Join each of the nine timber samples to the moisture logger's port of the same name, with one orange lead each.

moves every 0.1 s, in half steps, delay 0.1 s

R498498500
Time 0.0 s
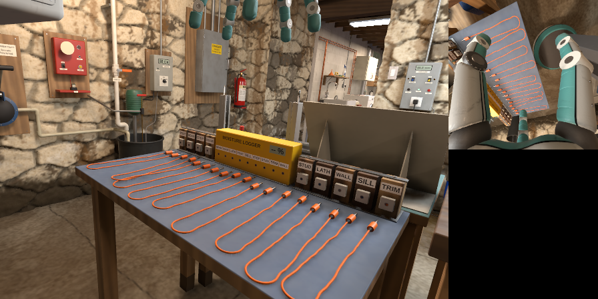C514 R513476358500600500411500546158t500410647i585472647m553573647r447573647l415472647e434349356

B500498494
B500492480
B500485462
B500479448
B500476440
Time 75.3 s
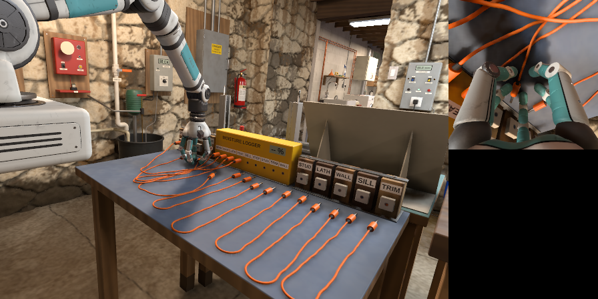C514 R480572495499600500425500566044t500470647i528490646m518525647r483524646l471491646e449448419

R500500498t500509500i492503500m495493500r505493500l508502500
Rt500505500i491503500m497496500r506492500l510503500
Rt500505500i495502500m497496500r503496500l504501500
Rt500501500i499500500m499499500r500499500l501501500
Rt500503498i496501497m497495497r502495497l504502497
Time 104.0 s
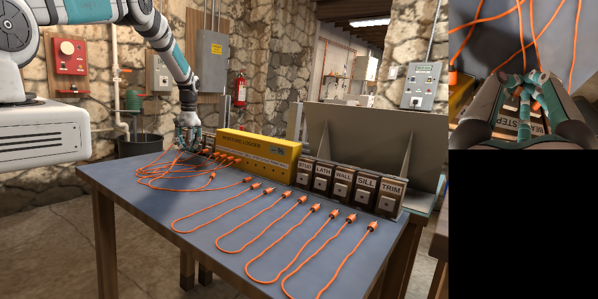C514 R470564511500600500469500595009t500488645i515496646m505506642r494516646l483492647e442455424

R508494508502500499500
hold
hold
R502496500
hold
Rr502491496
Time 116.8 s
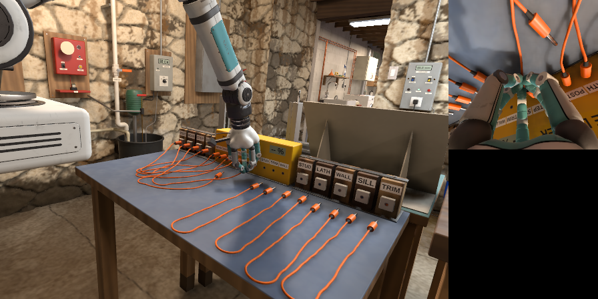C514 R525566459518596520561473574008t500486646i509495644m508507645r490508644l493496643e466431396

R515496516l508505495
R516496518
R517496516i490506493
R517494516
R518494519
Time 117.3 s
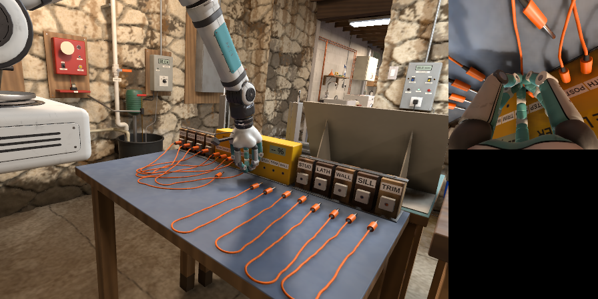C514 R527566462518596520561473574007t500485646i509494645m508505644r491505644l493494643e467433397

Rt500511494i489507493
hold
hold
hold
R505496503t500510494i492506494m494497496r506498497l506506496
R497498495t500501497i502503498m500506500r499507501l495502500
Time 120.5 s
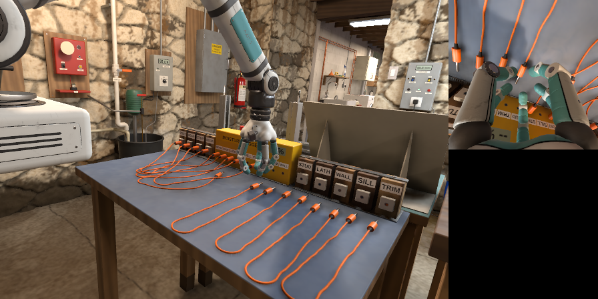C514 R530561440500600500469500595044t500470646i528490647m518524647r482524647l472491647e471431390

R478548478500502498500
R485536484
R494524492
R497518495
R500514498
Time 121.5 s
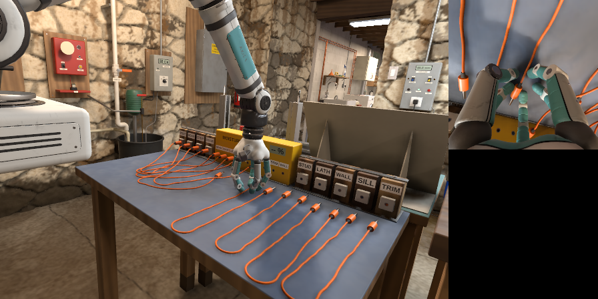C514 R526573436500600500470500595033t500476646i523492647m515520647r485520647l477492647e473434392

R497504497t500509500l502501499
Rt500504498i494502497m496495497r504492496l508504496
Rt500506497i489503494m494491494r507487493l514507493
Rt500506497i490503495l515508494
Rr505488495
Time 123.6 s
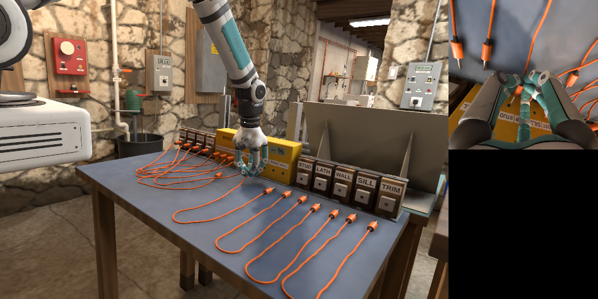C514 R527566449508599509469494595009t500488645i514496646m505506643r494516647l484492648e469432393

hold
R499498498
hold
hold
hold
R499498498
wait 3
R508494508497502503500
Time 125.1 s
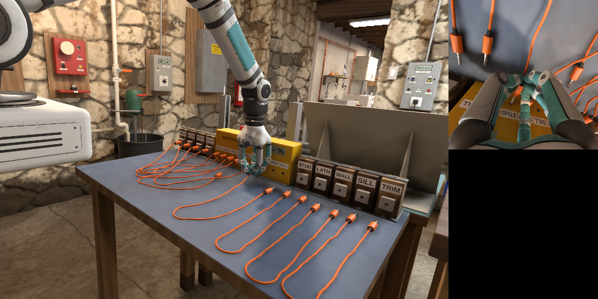C514 R530565452504600505471496596009t500488645i514496646m505506643r494516647l484492648e471436396

R510494511503500497500r503488495
R508494508508500494500
R507494506511500490500
R507494506513500489500t500504498
R505496503510500492500i490502495
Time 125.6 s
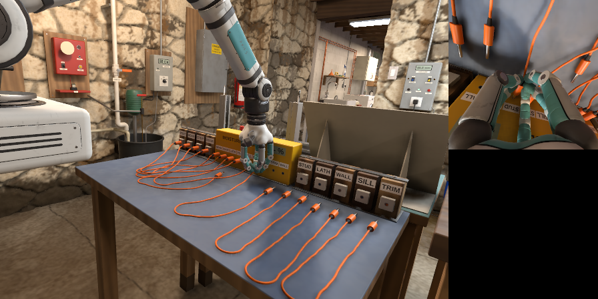C514 R532564455508599509471493595007t500488645i514496646m505505643r495514647l485492648e471435395

hold
Rt500502499i491502496m499500500r501491496l509506495
hold
hold
hold
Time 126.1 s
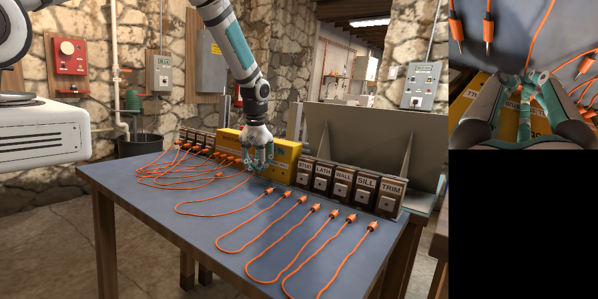C514 R533564455511598513470491595006t500489645i515496647m505505643r496514646l486492647e471434395

R498496500i492502495r501493496l508506495
R497494497t500498500i496501497m501504501r499496498l504505497
R497484497t500492502i502499499m506510503r495502500l497502499
R497478495500498498500t500489502i506497500m508513504r493504500l493501499
R492480490501490494500r493504501
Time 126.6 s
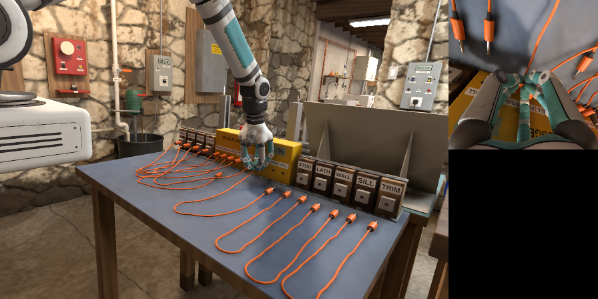C514 R533562455512598514470490595013t500484646i515496646m508510644r493514646l485494646e470433394

R490492483505482489500r495503501
R488506481507478487500
R488518481507480487500t500502500i498501500m499499500r501498500l501500500
R493526488504488493500t500506500i495502500m497496500r503496500l505501500
R497528495t500505500r503495500l508503501
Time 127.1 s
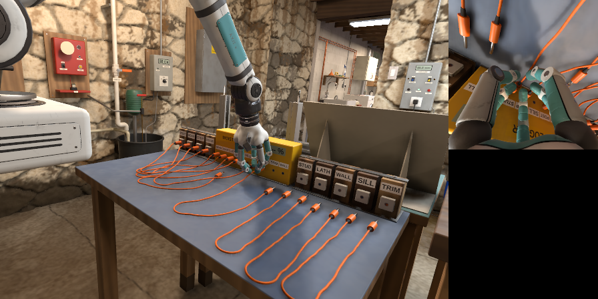C514 R530563452519596520455490589026t500479647i520494647m513517647r488517647l480493646e468428391

R500518498t500505500i495501500m497496500r503495500l504501500
Rt500505500i496501500m497496500r503495500l505502500
R500498498t500501500i500499500m499499499r501498499l502501499
R502496499t500504498i495502497m496495497r504493496l508503497
R503496503t500507496i489504494m493491494r508489493l514505493
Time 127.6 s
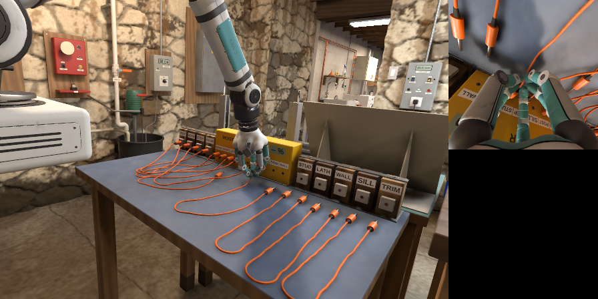C514 R530566452519596520455490589014t500486647i514495647m509512646r491513647l485494647e469430392

R507494506t500510494i484506491m491487492r510485490l518507490
R508494508m493490493
R512496511
R513496513t500506497
R517496516
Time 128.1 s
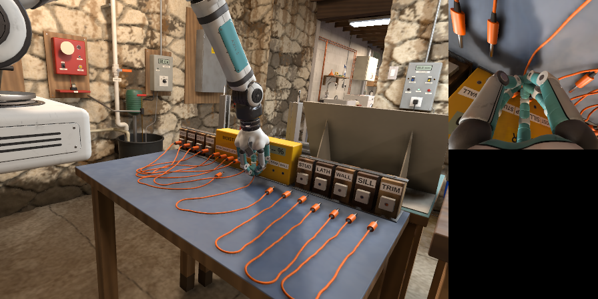C514 R532566453518596520455490589003t500490644i512495646m505504642r496511645l491495645e469431393

R516494518m494496496
R516496518
R516494518
R518494519t500507496
R518494519
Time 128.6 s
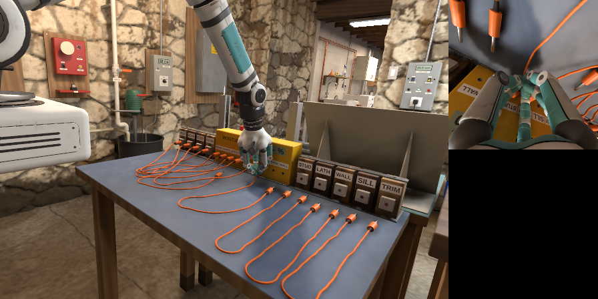C514 R534566456517597519455490589003t500489645i512494646m506503642r499510644l491494645e470434394

hold
hold
R505496505t500506496i489506492m495499497r502491494l509506493
R497498497t500497499i500503497m502508502r495501499l497502498
R493498494t500485501i512499500m509518504r488511502l485498501
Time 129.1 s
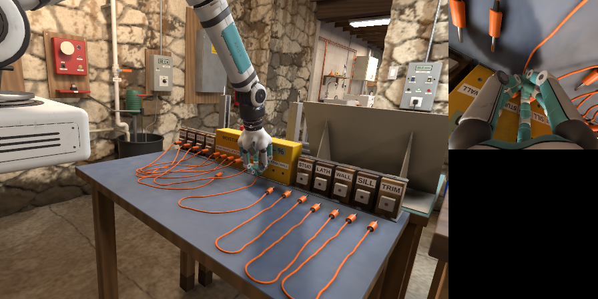C514 R534566455518596520455490589003t500489645i511494646m506503642r498511644l491495645e470434394

R493496494t500482502i516497501m512521505r486514502l481496501
R494488492i517496502m510518504r488511502l480496502
R492480490m505509502r490508502l482497503
R487474485i504499501m502504501r496503501l492499501
R485470478r499501500l500500501
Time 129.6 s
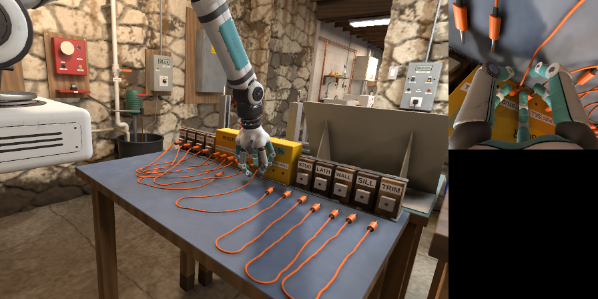C514 R532564454519596520455490589043t500471646i529491646m517524646r483524647l469490647e469431393

R489464467501508504500i499500500l503501500
R500460457500520508500
R524470450497538514500l502500500
R545486447495554521500
R562498447495566523500l501500500
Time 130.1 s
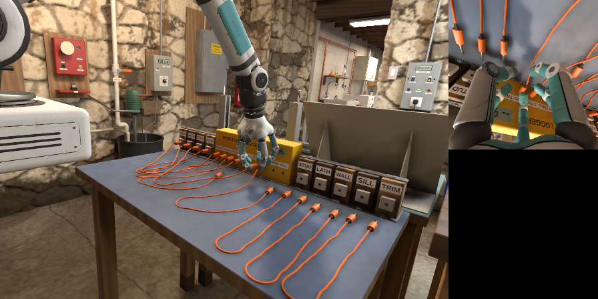C514 R533556444515598516474488596044t500470646i529491647m517524647r483525646l471491647e467424387

R568502446493570523500
R566504448489570520500
R559502450488566518500
R544500463491552512500
R530500476494534507500
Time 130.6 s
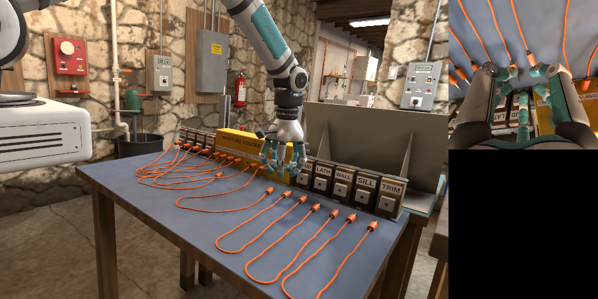C514 R550557430502600503536497593044t500470646i529491647m517524647r483525646l471491647e478433384

R513500487495516503500
R503498495
hold
hold
hold
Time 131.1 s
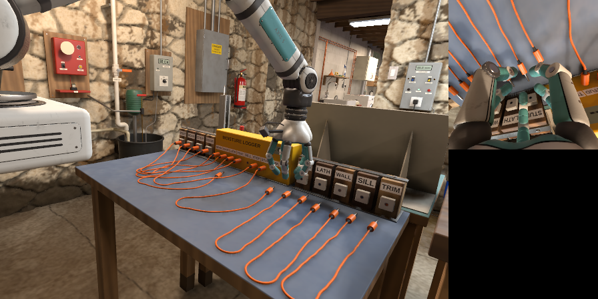C514 R552557428500600500546500589044t500470646i529491647m517524647r483525646l471491647e481436384

hold
R494516490
R490536481
R486554472
R486560472502500499500
R490550479
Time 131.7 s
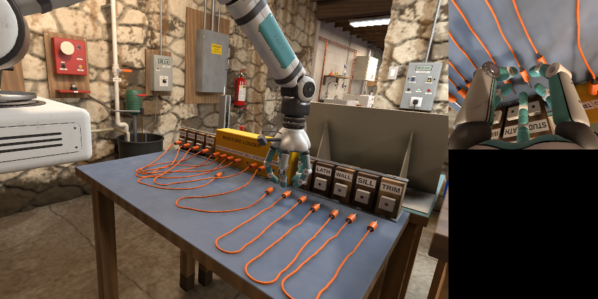C514 R551564425500600500546500589044t500470646i529491647m517524647r483525646l471491647e482438383

R494534490
R497520497
R499512498t500501500i498500500m499499500r500499500l502501500
R500506498t500505500i495501500m497496500r502496500l506502500
Rt500508500i492503500m495493500r504493500l508503500
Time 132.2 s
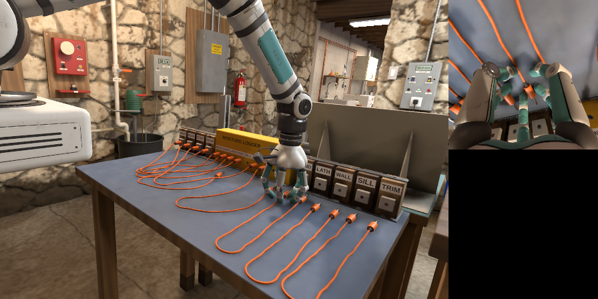C514 R550573422500600501546499589044t500470646i529491647m517524647r483525646l472491647e484441384

Rt500510500i490503500m494491500r506491500l511504500
Rt500511500i489504500m493490500r507491500l512504500
Rt500510500i489504500m500500499r508491500l510503500
Rt500504498i495502497m495494497r505495497l505502497
Rt500508496i490503494m490488493r510490493l510503494
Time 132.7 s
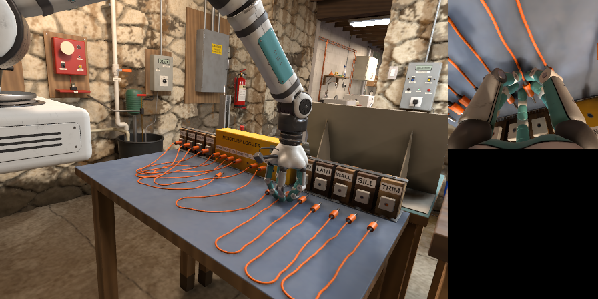C514 R550573423501600501546499589024t500483647i516495647m514517648r486516648l485495647e484441384

Rt500507496i490503494r509491493l509503495
Rr509492495
Ri493502497
Rm491490495
hold
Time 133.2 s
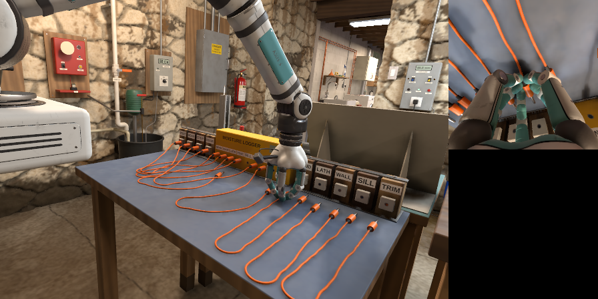C514 R550573423501600501546499589017t500486646i513496645m512514647r487510646l492497644e484441384

Rl503502498
hold
R497502495
R497488495
R494470499
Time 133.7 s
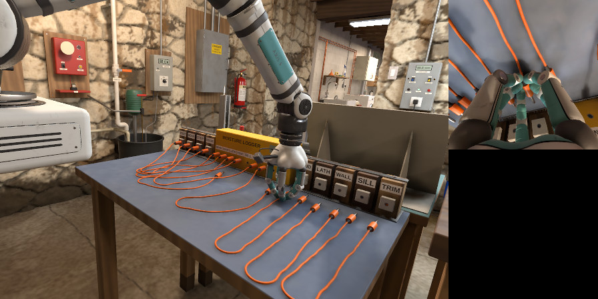C514 R550573422500600501546499589017t500486646i513496645m512514647r487510646l492497644e484441384

R483450510t500505497i494502497m491491494r509496496l502501498
R465442525t500504498i496501498m492493495r508498497l501501499
R442456546500500498500
R424478562502502499500
R413492572502502499500
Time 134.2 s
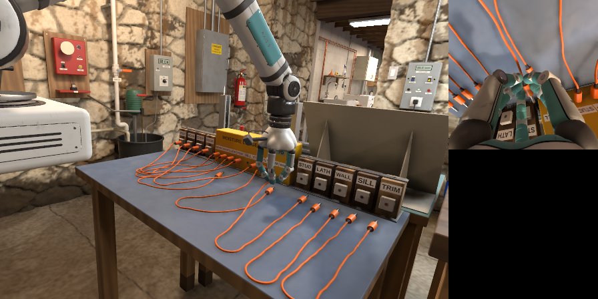C514 R541562429501600501546498589017t500485646i513496645m512514648r487510646l492497644e478433384

R411494574503502497500
R409494573505502497500
R411496572505502497500
R427500567505502497500t500505498i495501498r508497497
R447506561504502499500
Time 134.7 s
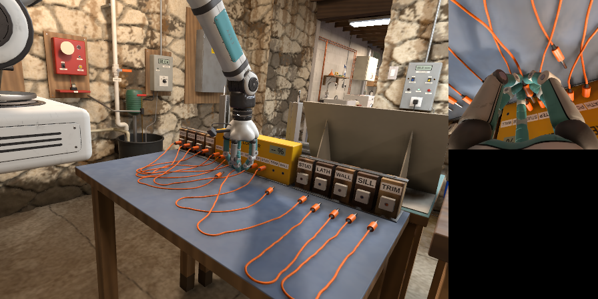C514 R517561449505600504548494588017t500485646i513496645m512514648r487510646l492497644e465427393

R476514548504502499500
R502518535
R513514522
R512510511
hold
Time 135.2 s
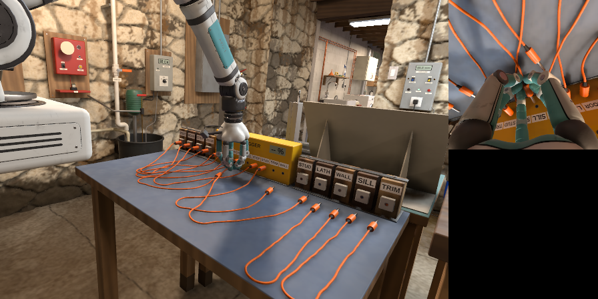C514 R514565460505600506549492587017t500485647i513496646m512514648r487510646l492497644e463432399

R502498500502500499500
hold
R500498498
hold
hold
R507494506498498501500
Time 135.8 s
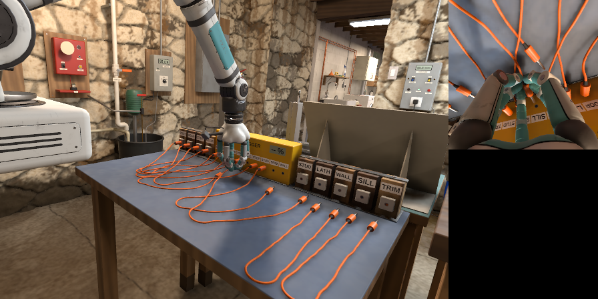C514 R515565461506600507549491587017t500485647i513496646m512514648r487510646l492497644e464432400

R514492511497496503500
R515496514497496503500
R512500509
R510498509
R512494509
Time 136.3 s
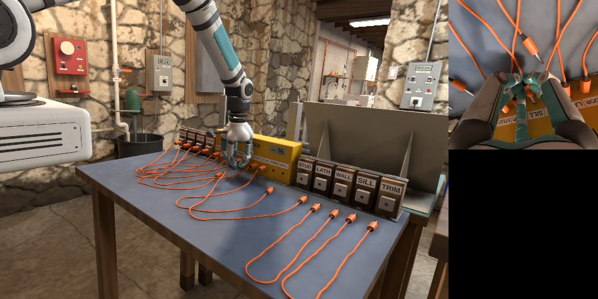C514 R518565464504600505547494588017t500485647i513496646m512514648r487510646l492497644e465436401

R510494509503500497500
R508494508508500494500
R507494506512500491500
R507494506513500487500m492493495
R505494505511500490500t500506497i494502497m491492495r509497496l503502499
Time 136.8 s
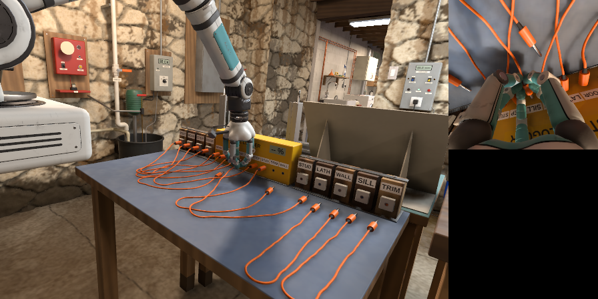C514 R520564466509599510547487587016t500485647i513496646m512512647r487509646l492496644e465435401

R503496503
hold
hold
R500496498r507496497
R499494498t500503498i498501498m494497497r505499498l498500500
R499486498t500497499i504498500m498502498r501504499l492498501
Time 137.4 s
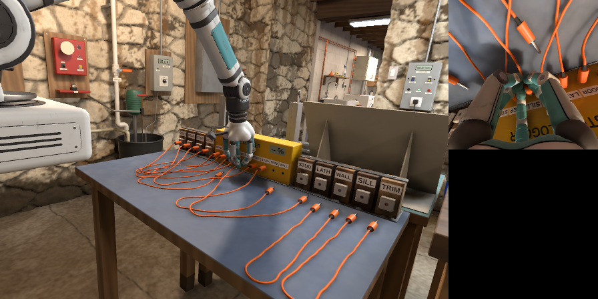C514 R521564467512598513546483587015t500485647i512496646m511511647r488509646l492497644e464434400

R497476495502502500500t500493500i508497501m501506499r499507500l487497502
R492478490507512497500i509497502m502507500r499508501l488497503
R485490484511522496500m503505501r498508501
R483506484514526495500r499504501l497499501
R485518484513524497500t500502500i498501500m499499500r502499500l501501500
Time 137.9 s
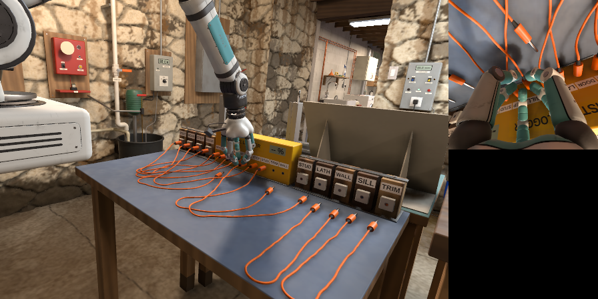C514 R519560466515598517553478582027t500478647i520494646m512517646r487517646l480493646e462429398

R492526490509514498500t500505500i495502500m497496500r504495500l505502500
R497526495t500505500m495493500r506492500
R499518498t500505500i495501500m497496500r500499500l505501500
Rt500505500i495501500m497496500r499502500l505501500
R500500498t500502499i497501498m498497498r503497498l503501498
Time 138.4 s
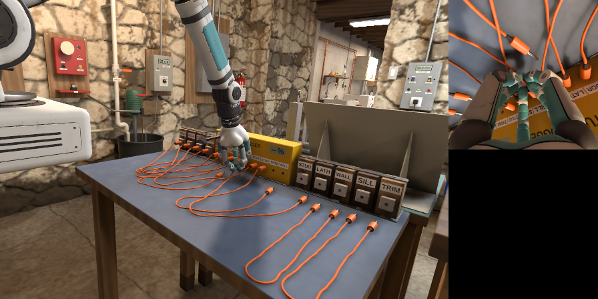C514 R517566464519596521561472574016t500484647i516495647m509513647r490513647l484495647e462430398

R502496500t500506497i491503495m494492495r508490495l509503495
R505494503t500508496i490504494m492490494r510488494l510504494
R507494506t500505498i495502498m495494497r506493497l505502498
R510496509t500504498i498501499l502501499
R514496511t500505498i498501499m494496497r506495497l502502499
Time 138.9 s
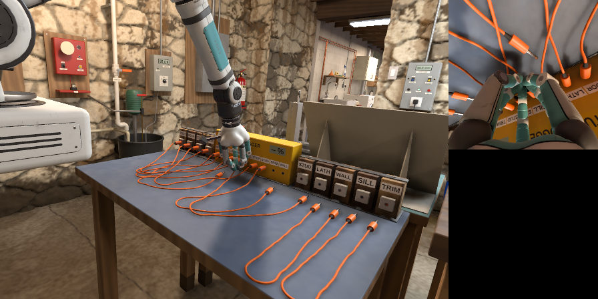C514 R518566465518596520561473574009t500486646i508497644m509508646r491509646l491496644e462430399

R515494514t500507497i496503498m493495496r507495496l504503498
R517496516t500509495i495504497m492495495r508495495l506505496
R520496519t500510494i493505495m491493494r509494494l508506495
R520496521t500512494i492506495m490493494r510494494l508507495
R523496524t500514493i491507494m489493493r510494494l509509494
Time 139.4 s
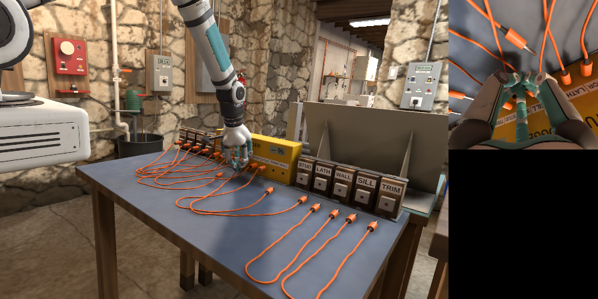C514 R519566466518596520561474574007t500484648i507494644m509505644r492503644l493492644e463432400

R518496519t500513493
R515496516
Rt500514492
Rr511495494
hold
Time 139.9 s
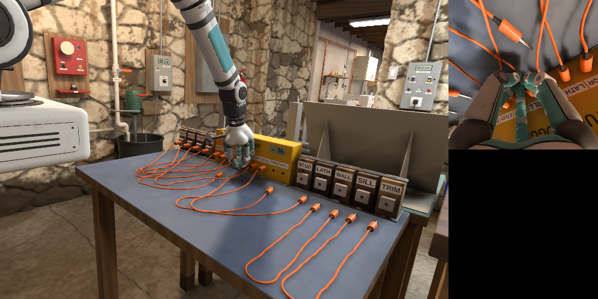C514 R521566468518596520562474574007t500484648i506492644m509503644r492502643l493492644e464434401

R512496511i491506494m491494494r510496495
R505496503t500508495i498504497m496500497r506502498l501507497
R497498495t500496497i512500501m504511501r495512502l488502501
R496498493t500487499i521497503m509518503r490519503l480497503
R494496492t500486500i522496504m509518503r490520503l479497504
R494490492t500486501i515498503m507516503r492517503l486498502
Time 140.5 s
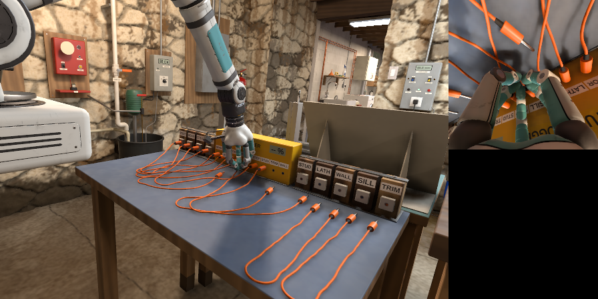C514 R521566468518596520561473574018t500480645i514493644m512511644r488508643l485492644e464433400

R491482488t500491501m503508501r497510502
R488474483t500498500i502501500m500503500r500503500l496500500
R485468478t500502500m499500500
R487464466498496500500r501499500l500501500
R498460456496488499500t500502500
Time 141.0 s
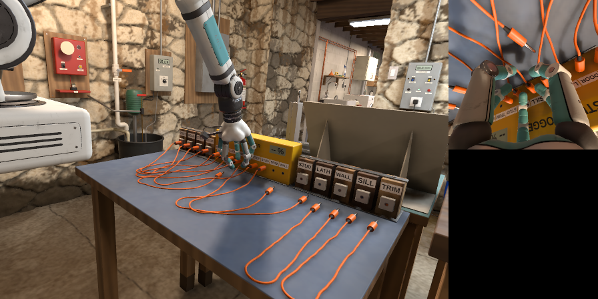C514 R518561465519596521561472574047t500468647i529491647m518525647r482525646l471490646e461427397

R518470449490470500500l501500500
R538486445484454500500t500501500
R551498442479438501500
R554502443477428501500
R554502443479424503500
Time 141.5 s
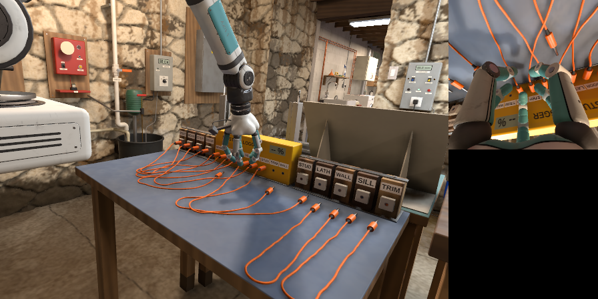C514 R524556451513598515533481592044t500470647i528491647m517525647r482524647l472491646e463423390

R556502443481424504500
R554502445482426506500
R549502450484430507500
R538502462488446506500
R525500473493466503500
